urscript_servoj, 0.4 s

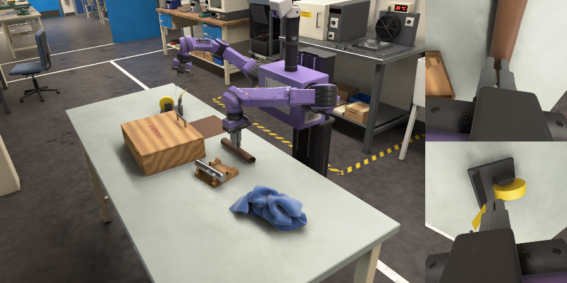R joints 146 63 59 102 -42 -115 4, 510 -353 1060, 32 -13 -94, 86 -37 34, 1. L joints 127 44 62 104 -34 -101 -5, 486 183 933, 0 0 -100, -100 -3 0, 8. Torso joints 624. Base. Camera 1118 1264 1644, -38 -79 -48, -88 47 -8
servoj([2.5483, 1.0986, 1.0245, 1.7852, -0.7321, -2.0027, 0.0783]) # right
rq_move(251) # right
servoj([2.2162, 0.7713, 1.0841, 1.8120, -0.5891, -1.7670, -0.0861]) # left
rq_move(232) # left
set_torso([0.624])
set_base([0.000, 0.000, 0.0000])

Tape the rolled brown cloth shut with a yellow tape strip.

servoj([2.6019, 1.0650, 1.0364, 1.8138, -0.6425, -2.0629, 0.1646]) # right
rq_move(255) # right
servoj([2.2477, 0.8922, 1.0724, 1.9771, -0.6239, -1.7715, -0.0311]) # left
rq_move(230) # left
set_base([0.000, 0.000, -0.0002])
